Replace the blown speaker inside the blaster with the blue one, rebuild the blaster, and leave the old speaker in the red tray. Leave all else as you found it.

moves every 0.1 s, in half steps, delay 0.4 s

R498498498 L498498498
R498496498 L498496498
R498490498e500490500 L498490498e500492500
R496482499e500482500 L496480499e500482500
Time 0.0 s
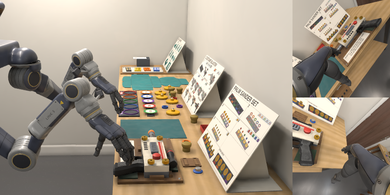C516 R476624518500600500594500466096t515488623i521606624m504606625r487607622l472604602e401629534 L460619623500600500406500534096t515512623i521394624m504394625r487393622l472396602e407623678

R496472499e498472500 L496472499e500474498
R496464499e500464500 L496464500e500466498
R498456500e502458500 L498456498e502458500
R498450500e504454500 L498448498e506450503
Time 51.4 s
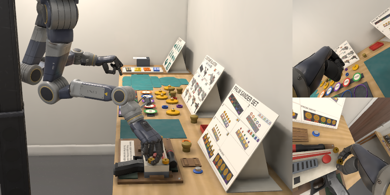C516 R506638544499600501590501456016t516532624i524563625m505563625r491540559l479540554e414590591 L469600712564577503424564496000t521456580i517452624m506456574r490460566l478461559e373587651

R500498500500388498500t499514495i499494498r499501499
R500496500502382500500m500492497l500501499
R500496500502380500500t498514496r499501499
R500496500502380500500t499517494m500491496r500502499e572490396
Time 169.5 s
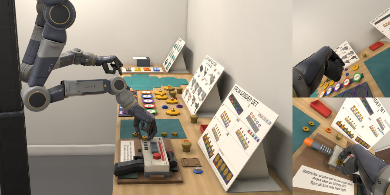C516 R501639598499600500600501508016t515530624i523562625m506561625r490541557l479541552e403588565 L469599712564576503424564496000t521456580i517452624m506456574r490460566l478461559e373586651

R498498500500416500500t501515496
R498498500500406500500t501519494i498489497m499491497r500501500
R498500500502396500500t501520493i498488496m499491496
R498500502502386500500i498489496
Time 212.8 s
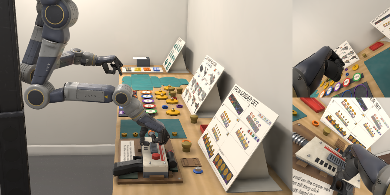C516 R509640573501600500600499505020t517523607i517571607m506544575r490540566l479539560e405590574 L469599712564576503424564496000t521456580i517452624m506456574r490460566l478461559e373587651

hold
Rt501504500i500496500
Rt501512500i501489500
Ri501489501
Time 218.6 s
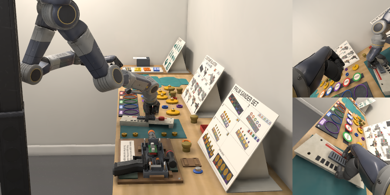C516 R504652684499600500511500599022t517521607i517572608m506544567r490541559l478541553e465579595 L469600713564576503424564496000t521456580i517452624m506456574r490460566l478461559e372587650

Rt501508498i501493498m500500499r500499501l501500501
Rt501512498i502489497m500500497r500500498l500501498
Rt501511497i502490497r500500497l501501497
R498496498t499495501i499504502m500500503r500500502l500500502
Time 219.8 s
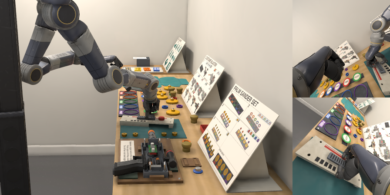C516 R504647684499600500512500599012t517527605i518564606m506544573r490541564l479540558e465580593 L469600713564576503424564496000t521456580i517452624m506456574r490460566l478461559e372587650

R502484384502540500500t500501499i500497499 L506498474500504500500
R504494380502546498500t500506497i501493497m500500497r500500498l501501498 L514498452500510502500
R504500380500548498500t500501500i500500501m500499500r499500500l501500500 L524500424500516504500
R506502380500550500500m500500501 L532498404500522504500
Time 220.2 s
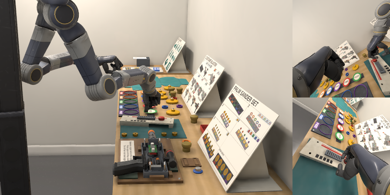C516 R505636666500600502535498594009t517529606i518563607m506544574r490540566l478539560e455588579 L469600712564576503424564496000t521456580i517452624m506456574r490460566l478461559e372586650

R506502380500552500500i499504502m500500502r500500501 L536498394500528506500
R504502380500552498500 L538498392502534506500
R504502382500552496500 L538498390502538506500
R504502382498552498500 L538498390502538506500
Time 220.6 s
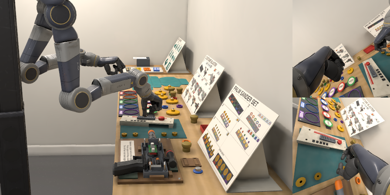C516 R506635640502600504567496575006t517531606i518562608m506543574r490540566l479539559e432593570 L475600694562578494422562507000t521456580i517452624m506456574r490460566l478461559e367585650

R504500380498550498500 L538498392502540508500
R504500380500548498500 L538498392502544508500
R504502382500544498500 L538498392504544508500
R504502386498538498500 L538498392506544508500
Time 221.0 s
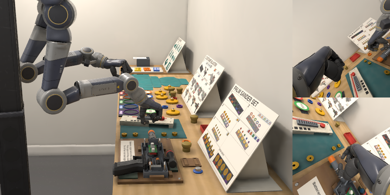C516 R508635615505600503590494543007t517531606i518563608m506543574r490540566l479539560e413592569 L483600669554582479424558530000t521456580i517452624m506456574r490460566l478461559e368587657

R502506398498530498500 L538498390506546506500
R502514418498522498500 L538502390506546506500
R500520450498514498500 L538508390506546506500
R498520476500508500500 L540514392506544504500
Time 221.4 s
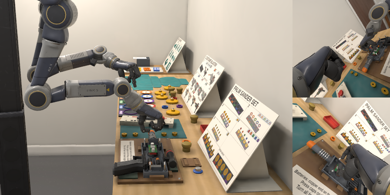C516 R509635589507600501599493514007t517531606i518563608m506543574r490540566l479539560e403589572 L492600645539586466435551556000t521456580i517452624m506456574r490460566l478461559e382592668

R498512492 L538526394506542504500
L536538398506542502500
L532554406506540502500
L528570418506536502500
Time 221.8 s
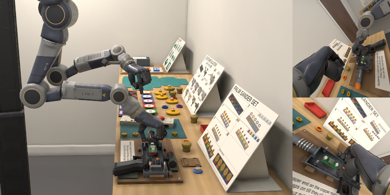C516 R509640580508600501600492504007t517531606i518563608m506543574r490540566l479539560e402589573 L500603620522589461456545578000t521456580i517452624m506456574r490460566l478461559e405593674

L522586436504532500500
L518596452502528498500
L510594470502522498500
L506582486502516500500
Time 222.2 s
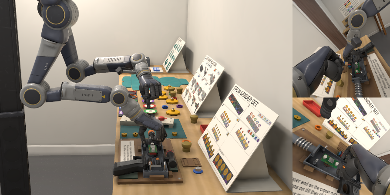C516 R509640580508600500600492504007t517531606i518563608m506543574r490540566l479539560e402588573 L506614602509592461478540589000t521456580i517452624m506456574r490460566l478461559e427586673

L502560496502510500500
L498536500
L498518502500500498500
hold
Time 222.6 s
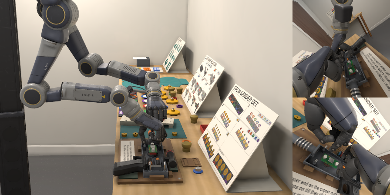C516 R509640580508600500600492504007t517531606i518563608m506543574r490540566l479539560e402588573 L509634595502593462494538592000t521456580i517452624m506456574r490460566l478461559e441578666

hold
hold
hold
hold
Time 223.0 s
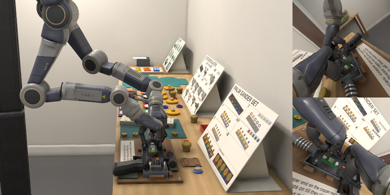C516 R509640580508600500600492504007t517531606i518563608m506543574r490540566l479539560e402588573 L509639594501593463496537593000t521456580i517452624m506456574r490460566l478461559e444575663

hold
hold
L496498502
L494498502
L494498502
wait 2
R498510502 L498506500
R498520502 L498512500
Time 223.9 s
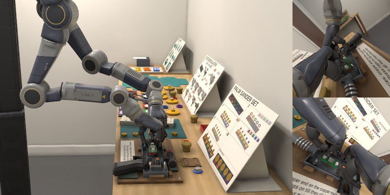C516 R509640580508600500600492504007t517531606i518563608m506543574r490540566l479539560e402588573 L508639595501593463496537593000t521456580i517452624m506456574r490460566l478461559e443576664

R498524502 L498514500
R498524500 L498512500
R496520500 L498512500i500499501
R498514500 L496518502
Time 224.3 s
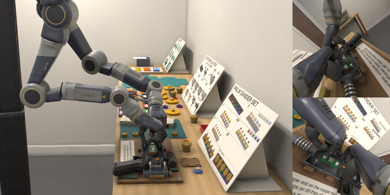C516 R509641580508600500600492504007t517531606i518563608m506543574r490540566l479539560e402589573 L508640595501593463496537593000t521456580i517452624m506456574r490460566l478461559e444575663

R500514500 L496522502i500499500
R502512500 L496526500
R500508500 Li499498501
L494526502i500499500
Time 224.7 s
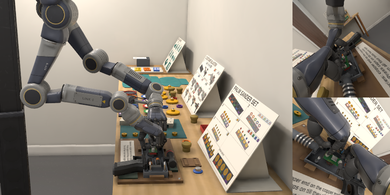C516 R509646580508600500600492504007t517531606i518563608m506543574r490540566l479539560e402589573 L509642594502592462496538592000t521456580i518453624m506456574r490460566l478461559e445574662

L494526504
Rt500504500i501496500 Li499497501
Rt500505500i501495500
Ri501495500
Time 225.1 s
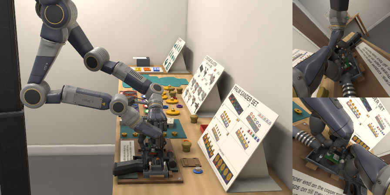C516 R509648580508600500600492504007t517531606i518563608m506543574r490540566l479539560e402589573 L509642594501592461496539592000t521456580i518454624m506456574r490460566l478461559e447572661

Ri500500499 Li499497501
R502502498 Li499496501
Rt501502498i501493497m500500499
Rt502513492i503482490m500500497r500500498l500500498 Li499496501
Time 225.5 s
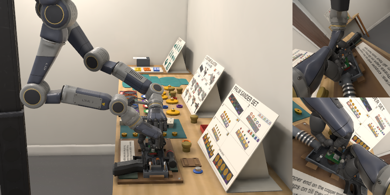C516 R509648580508600500600492504003t517534606i518560609m506543574r490540566l479539560e402589573 L509642594501592461496539592000t521456580i517454624m506456574r490460566l478461559e446573661

Rt503522484i505475482r500500497
Rt504525481i506474479m500500497l501500497
Rt504527481i506473479m500500497r500500497l501501497
R500500498t503523484i505475482m500500497r500500497
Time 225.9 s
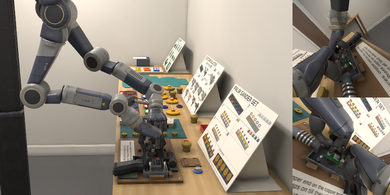C516 R509648580508600500600492504001t518535606i519559608m506543573r490540566l479539559e403589573 L509642594501592461496539592000t521456580i517453624m506456574r490460566l478461559e446573661

R502494498t502519487i504478485m500500497l500500498 Li499495502
R502486498t501515490i504482488m500500497r500500497l500500498
R500478498t501516489i504481487m500500497l500500498
R500480498m500500497r500501497l500501498
